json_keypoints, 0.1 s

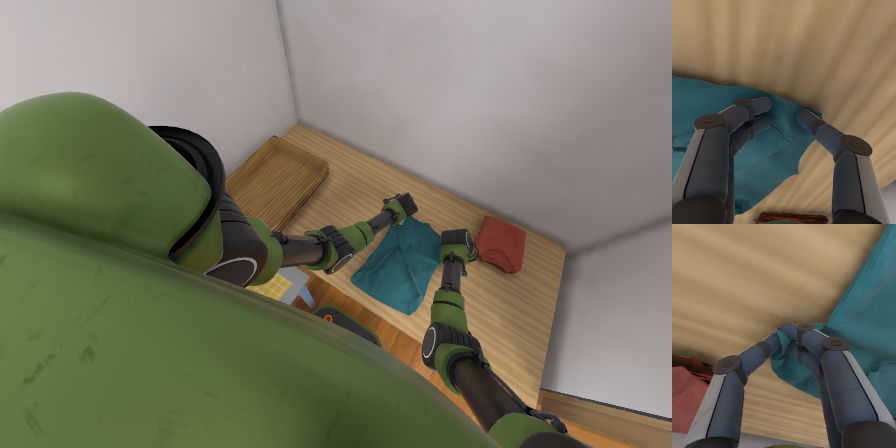R 580 -203 25, 6 -3 -100, -42 91 -5, 0, tips 0 -9 146, 12 5 146, -12 5 147. L 648 63 21, 5 -5 -100, 98 17 4, 29, tips 0 23 145, 12 -22 146, -12 -22 147. Base. Camera 86 34 924, 38 25 -89, 55 -84 0
{"right": {"points": [573.2, -200.1, 144.3, 584.6, -212.3, 25.1, 576.2, -194.2, 24.1], "thumb": [0.0, -8.7, 145.6], "index": [11.5, 4.6, 146.5], "middle": [-11.5, 4.9, 147.5]}, "left": {"points": [642.2, 69.6, 140.2, 671.9, 67.2, 21.5, 624.0, 58.9, 19.6], "thumb": [0.0, 23.4, 145.4], "index": [11.5, -22.4, 146.2], "middle": [-11.5, -22.3, 146.6]}, "base": [0.0, 0.0, 0.000]}

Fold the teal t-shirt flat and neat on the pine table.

{"right": {"points": [575.3, -203.9, 144.5, 586.0, -215.2, 25.1, 577.7, -197.0, 24.3], "thumb": [0.0, -8.7, 142.0], "index": [11.5, 9.6, 144.5], "middle": [-11.5, 7.9, 144.5]}, "left": {"points": [641.1, 69.1, 138.9, 674.0, 67.6, 20.4, 621.4, 58.8, 18.0], "thumb": [0.0, 26.9, 145.4], "index": [11.5, -25.4, 146.2], "middle": [-11.5, -25.9, 146.6]}, "base": [0.1, 0.0, 0.000]}
